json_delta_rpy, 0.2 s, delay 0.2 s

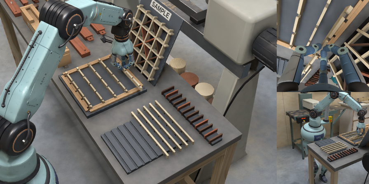R 505 227 85, 0 -1 -100, 100 -1 0, 2, tips 0 -11 146, 5 5 144, -5 5 143. Base. Camera -65 -781 1092, 38 59 -71, 84 -55 -1

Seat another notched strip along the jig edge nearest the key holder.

{"arm": {"position": {"x": 5.8, "y": 14.7, "z": -9.4}, "rotation": {"roll": -0.3, "pitch": 0.2, "yaw": -0.1}, "grip": 0.16}}
